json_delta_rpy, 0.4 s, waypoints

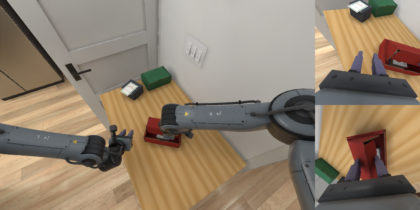R 521 -42 134, 33 -4 -94, -93 13 -34, 43. L 489 175 141, 77 -6 -64, -4 -100 4, 30. Base. Head 4 55. Camera 232 5 772, 58 4 -82, 6 -100 0

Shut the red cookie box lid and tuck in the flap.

{"right": {"position": {"x": -10.8, "y": 1.5, "z": -19.1}, "rotation": {"roll": -1.5, "pitch": -9.5, "yaw": 0.1}, "grip": 0.44}, "left": {"position": {"x": 0.0, "y": -0.4, "z": 0.0}, "rotation": {"roll": 0.0, "pitch": -0.1, "yaw": 0.0}}, "base": {"forward": 0.0, "left": -0.1, "turn_left": 0.0}, "head": {"pan": -0.1, "tilt": 0.0}}
